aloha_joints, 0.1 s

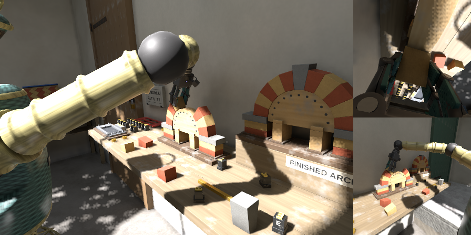R joints 116 27 77 86 -50 -73 -43, 781 55 1079, -6 41 -91, -99 -14 0, 48. Torso joints 510. Camera 297 -892 1246, 43 87 -23, 89 -46 -7
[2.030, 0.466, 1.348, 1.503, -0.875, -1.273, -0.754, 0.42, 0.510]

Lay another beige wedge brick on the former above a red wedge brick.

[2.028, 0.466, 1.344, 1.508, -0.877, -1.265, -0.753, 0.32, 0.511]
